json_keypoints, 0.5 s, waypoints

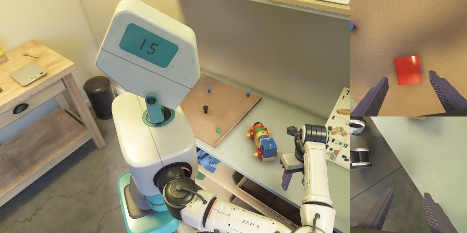R 449 -234 130, 0 0 -100, 98 -22 0, 60. L 337 611 59, 0 0 -100, -100 0 0, 84. Base. Camera -5 -581 987, 15 69 -70, 94 -32 -12
{"right": {"points": [449.1, -233.7, 250.4, 410.0, -225.4, 130.4, 488.1, -242.9, 130.4]}, "left": {"points": [337.4, 610.9, 178.6, 285.4, 610.8, 58.7, 388.9, 610.8, 58.5]}, "base": [0.0, 0.0, 0.000]}

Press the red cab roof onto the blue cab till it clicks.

{"right": {"points": [449.1, -233.7, 250.4, 409.9, -225.4, 130.4, 488.1, -242.8, 130.5]}, "left": {"points": [337.5, 609.0, 142.9, 285.5, 608.4, 23.0, 389.1, 609.4, 22.8]}}
